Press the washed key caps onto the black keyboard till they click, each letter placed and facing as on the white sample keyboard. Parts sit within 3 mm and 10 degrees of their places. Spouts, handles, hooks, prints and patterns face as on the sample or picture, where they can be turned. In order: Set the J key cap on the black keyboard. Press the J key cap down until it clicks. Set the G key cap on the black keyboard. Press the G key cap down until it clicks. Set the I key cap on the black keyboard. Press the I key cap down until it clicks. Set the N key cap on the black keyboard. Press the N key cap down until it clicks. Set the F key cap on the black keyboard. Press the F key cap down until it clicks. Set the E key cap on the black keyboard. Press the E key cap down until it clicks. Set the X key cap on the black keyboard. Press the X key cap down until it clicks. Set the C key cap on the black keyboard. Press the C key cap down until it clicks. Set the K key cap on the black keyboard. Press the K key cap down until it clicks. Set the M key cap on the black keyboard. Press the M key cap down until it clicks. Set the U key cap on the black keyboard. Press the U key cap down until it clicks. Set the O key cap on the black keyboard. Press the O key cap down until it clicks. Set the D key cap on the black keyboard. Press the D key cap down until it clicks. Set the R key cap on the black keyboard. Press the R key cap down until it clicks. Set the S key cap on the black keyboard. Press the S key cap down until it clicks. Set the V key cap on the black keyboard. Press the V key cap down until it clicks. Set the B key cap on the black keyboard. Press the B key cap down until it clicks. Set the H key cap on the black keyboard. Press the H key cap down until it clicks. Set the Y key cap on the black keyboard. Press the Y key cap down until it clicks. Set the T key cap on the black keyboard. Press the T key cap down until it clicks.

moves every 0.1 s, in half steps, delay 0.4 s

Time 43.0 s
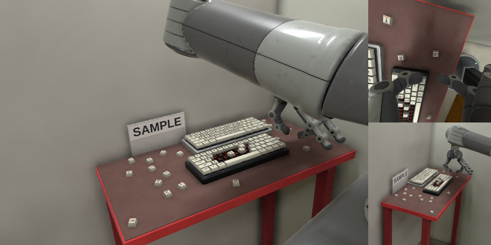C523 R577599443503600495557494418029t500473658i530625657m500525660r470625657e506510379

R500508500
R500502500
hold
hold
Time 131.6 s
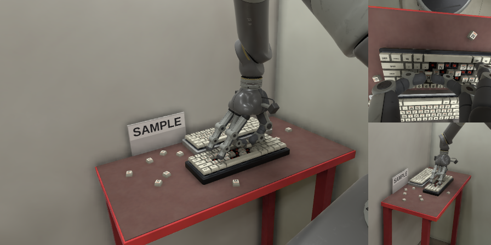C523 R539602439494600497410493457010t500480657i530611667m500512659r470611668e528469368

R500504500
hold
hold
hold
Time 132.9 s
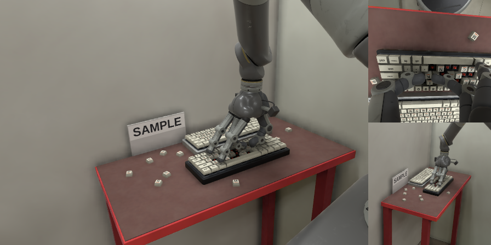C523 R539604438494600497410493457014t500478658i530611667m500515659r470611667e527469368

R498494498497500508500i500503497r500504497
Ri500502498
R500500500500500502500i500505496
hold
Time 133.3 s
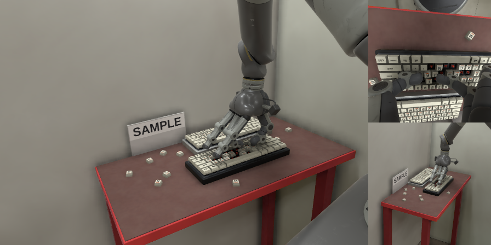C523 R539602438489599495410488458029t500473657i530622659m500524659r470622659e530469369

Ri500503497
Rt500504501m500496500
R504504503503498492500t500512501m500488500
R505510507506498487500t500512500
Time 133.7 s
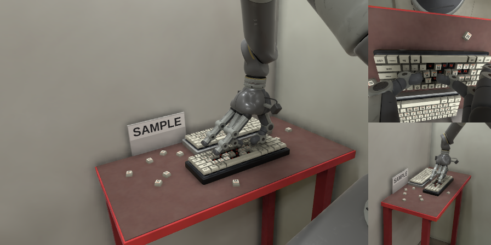C523 R538602438487599494411485458030t500472657i530623658m500525660r470625657e531469369

R501510504504500491500t500501499i500499501m500498499
R500506500t500500498i500494505m500498498r500497503
Rt500501500i500500501m500498500r500500499
Ri500501499r500501499
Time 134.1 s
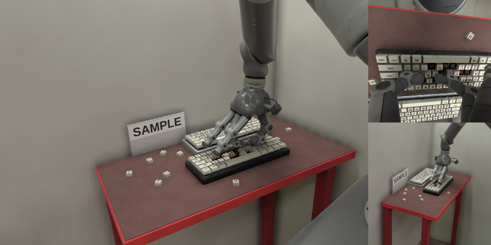C523 R539603439490599496411489457017t500478658i530625657m500518661r470625657e530469369

R500500500t500504501r500502498
Rt500501499i500501500m500498499r500500501
Rt500501499i500495505m500497498r500494505
Rt500501499i500493506r500493506
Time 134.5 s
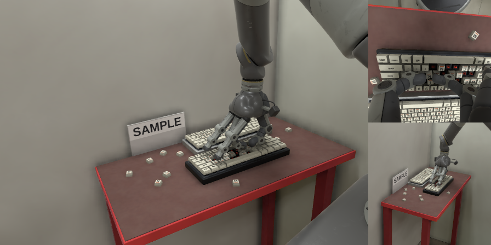C523 R539604439493600497410492457011t500481658i530622659m500515660r470623658e528470369

hold
Rt500502501i500505495m500501502r500507494
Rt500500501i500505495m500501501r500506495
R500498500t500497501i500505496m500504501
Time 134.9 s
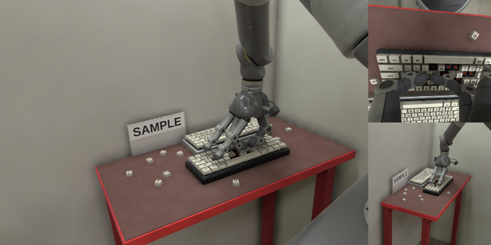C523 R539604439493600497410492457005t500483657i530622660m500512659r470620661e528470369

Rt500492500m500509500r500504496
Rt500489501i500505496m500512501
Ri500505496
R500498500t500494500i500505496m500506500
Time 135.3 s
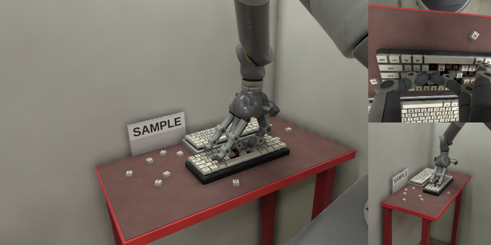C523 R539604439493600497410492457005t500484658i530617664m500512660r470621661e528470369

R500498500t500496500
R500496500499500504500
R498492500497500508500t500499500
R498492500496500509500
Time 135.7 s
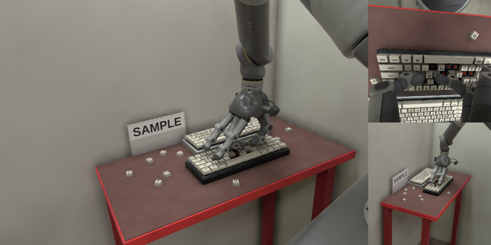C523 R539604439493600497410492457025t500475658i530622660m500523660r470624657e528470369

R498496500497500508500
hold
hold
R485500493t500501500
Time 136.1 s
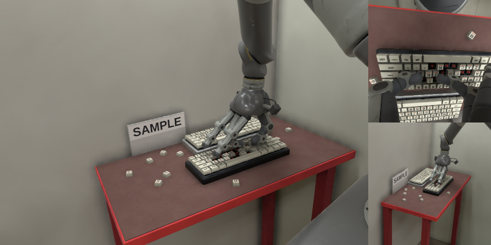C523 R539602439489599495410488457030t500472658i530625657m500525660r470624657e529469369

R472500487
R474500487
R483504491
R493512495500500502500
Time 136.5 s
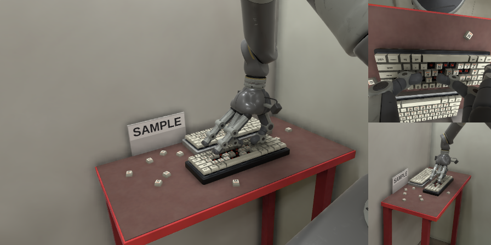C523 R538602439487599494411486457030t500472658i530625657m500525660r470624657e531469370

R498520498
R500528498497500504500
R501536496t500498502e502522521
R499538494495500505500t500497503e501522518
